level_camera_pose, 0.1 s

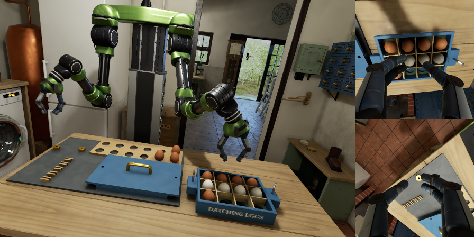R -554 321 868, -9 99 -11, 64 14 76, 25, tips 0 -22 145, 12 20 146, -12 20 146. L 247 347 655, 7 100 -2, 97 -8 -23, 33, tips 0 26 145, 12 -24 147, -12 -24 147. Base. Camera 501, 4 32 95, 99 -12 0
R361580467491599489564514576025t500500500i500500500m500500500 L562587414507600498597492477033t500500500i500500500m500500500 B500500500

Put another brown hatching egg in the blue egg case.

L544587424506600498594494467033
